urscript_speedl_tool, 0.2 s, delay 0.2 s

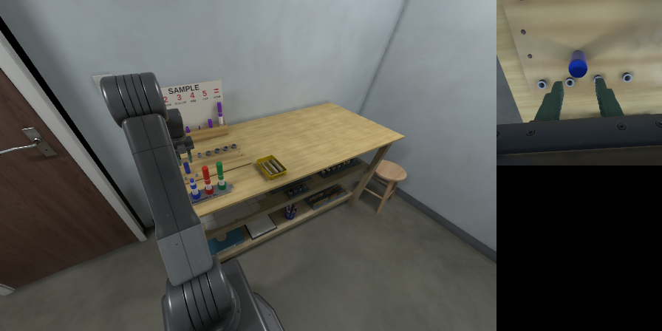R -306 555 677, 0 100 0, 90 0 44, 41. Base. Camera 1471, 0 65 76, 100 0 0

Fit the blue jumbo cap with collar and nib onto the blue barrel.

speedl(in_tool([0.004, 0.001, 0.000, 0.00, 0.00, 0.00]), a=5)
rq_move(160)
set_base([0.000, 0.000, 0.00])
